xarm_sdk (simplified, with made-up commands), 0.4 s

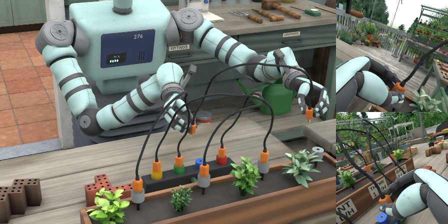R 634 3 129, 83 35 -45, 42 -90 8, 11, tips 13 27 104, 20 50 105, 5 50 105. L 790 250 197, 68 -61 -41, -69 -73 -5, 11, tips 13 -26 105, 20 -49 106, 6 -49 105. Camera 1627 -474 684, -84 35 -42, 38 92 1
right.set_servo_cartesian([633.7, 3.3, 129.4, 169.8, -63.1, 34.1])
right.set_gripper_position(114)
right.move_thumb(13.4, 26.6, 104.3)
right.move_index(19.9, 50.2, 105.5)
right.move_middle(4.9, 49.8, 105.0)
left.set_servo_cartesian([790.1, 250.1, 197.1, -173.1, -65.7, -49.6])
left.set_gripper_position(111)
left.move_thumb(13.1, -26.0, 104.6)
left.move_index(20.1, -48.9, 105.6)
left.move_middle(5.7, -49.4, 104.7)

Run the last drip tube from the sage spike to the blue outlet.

right.set_servo_cartesian([678.1, 9.3, 117.6, 178.5, -69.6, 22.0])
right.set_gripper_position(0)
right.move_thumb(15.4, 47.5, 96.3)
right.move_index(18.0, 39.6, 101.4)
right.move_middle(4.9, 40.8, 101.0)
left.set_servo_cartesian([843.2, 245.1, 189.3, -179.3, -72.5, -40.5])
left.set_gripper_position(0)
left.move_thumb(16.1, -47.5, 96.5)
left.move_index(17.8, -37.5, 101.3)
left.move_middle(5.0, -40.2, 100.0)
